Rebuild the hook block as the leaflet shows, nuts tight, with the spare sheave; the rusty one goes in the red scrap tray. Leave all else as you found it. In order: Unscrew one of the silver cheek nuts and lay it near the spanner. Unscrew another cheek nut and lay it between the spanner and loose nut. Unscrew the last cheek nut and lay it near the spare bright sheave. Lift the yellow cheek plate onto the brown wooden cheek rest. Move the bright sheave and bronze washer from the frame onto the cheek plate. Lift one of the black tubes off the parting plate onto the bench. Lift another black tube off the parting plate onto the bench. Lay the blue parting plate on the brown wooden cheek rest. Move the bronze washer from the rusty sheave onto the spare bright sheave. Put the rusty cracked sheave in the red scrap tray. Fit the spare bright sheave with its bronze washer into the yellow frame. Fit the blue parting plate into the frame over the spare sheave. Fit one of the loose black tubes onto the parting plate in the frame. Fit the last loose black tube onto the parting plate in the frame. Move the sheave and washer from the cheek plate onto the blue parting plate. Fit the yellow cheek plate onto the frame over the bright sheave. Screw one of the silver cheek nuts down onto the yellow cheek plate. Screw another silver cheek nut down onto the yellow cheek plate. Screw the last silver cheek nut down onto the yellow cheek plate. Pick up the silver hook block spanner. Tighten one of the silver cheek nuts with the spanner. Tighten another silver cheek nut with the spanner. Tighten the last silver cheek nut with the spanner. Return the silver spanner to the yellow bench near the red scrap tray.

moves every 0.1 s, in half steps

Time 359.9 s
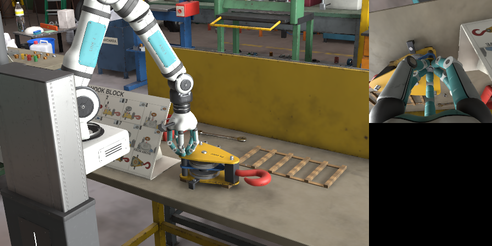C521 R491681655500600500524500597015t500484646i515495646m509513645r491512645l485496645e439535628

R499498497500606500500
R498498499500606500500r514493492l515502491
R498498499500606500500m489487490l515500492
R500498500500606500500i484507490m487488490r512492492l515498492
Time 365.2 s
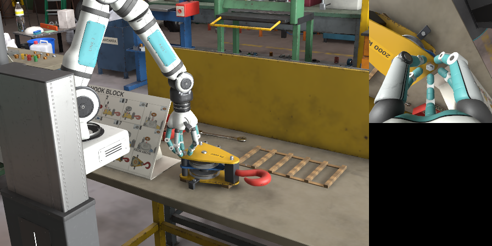C521 R491680655500600500419500559037t500473646i525492647m515521647r485522647l475492647e438535628

R498498499500396500500
R499498497501396498500
R499500497501398498500
R501500498500430500500
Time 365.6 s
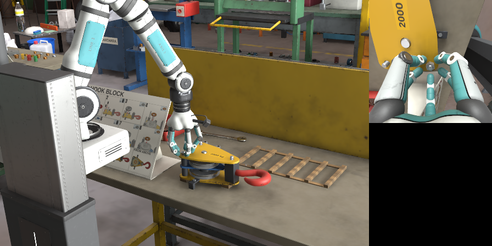C521 R491680655500600500401500486037t500473646i525492647m515521647r485522647l475492647e438535627

R500500500500470500500
R498498499
hold
Rt500501500i499500500m500499500r501499500l502501500
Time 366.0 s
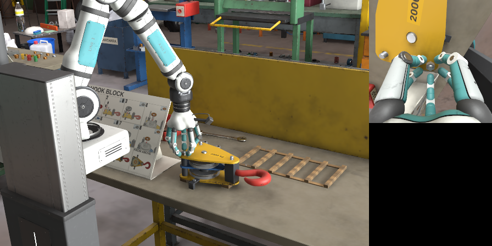C521 R491680655500600500404500473037t500473646i525492647m515521647r485522647l475492647e438535627

R501502498500502500500t500504500i496501500m497496500r503496500l505502500
R501504498500504500500t500508500i492503500m495494500r505493500l505502500
R501504498500510500500t500505500i495502500m497496500r503495500l506502500
R498502499500518500500t500505500i495502500m497496500r503495500l506502500
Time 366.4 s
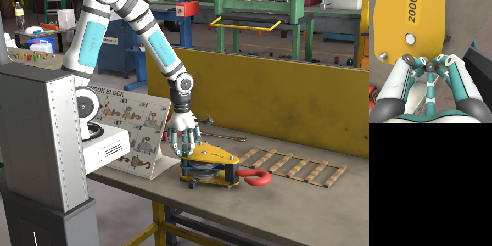C521 R491681655500600500403500476025t500480647i520494647m512517647r488517647l480493647e439535628

R498500499500548500500t500501500i498501499m499498499r501498499l502501499
R498500499500584500500t500505497i492502496m496494496r505494496l507502496
R501500498500602500500t500509496i486504493m492489493r508489493l513504493
R501500498500606500500t500513493i482506490m489485490r511485490l517505490
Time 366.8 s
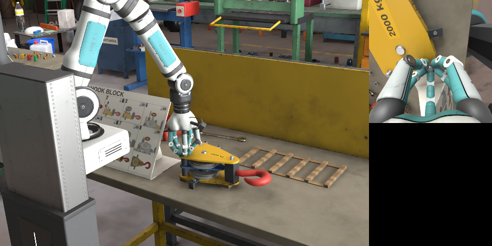C521 R491681655500600500404500529016t500483645i516494645m509513644r492513645l485496645e439535628

R499498497500608500500m491488492r509486491
R499498497500608500500i485508491m490490493r506485492l516500492
R501500498500608500500t500509495i488509492m489493494r504484492l517496491
R501502498500608500500t500504498i495507496m491498497r499487494l513492494
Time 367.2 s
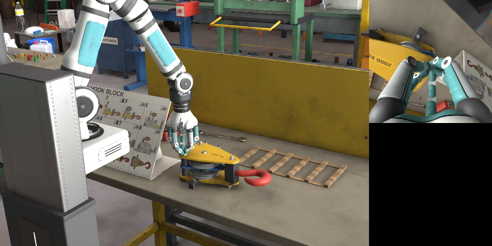C521 R490680655500600500454500589008t500489642i510494644m510508643r496513644l485501644e438535628

R501506498500610500500t500502499i492506495m492495495r502489494l512498494
R501506498500606500500t500503499i490506494m491494494r503487493l513499494
R500508496500572500500t500505497i489506492m491493493r504488493l512503493
R499508497500530500500t500506497i488507492m491492493
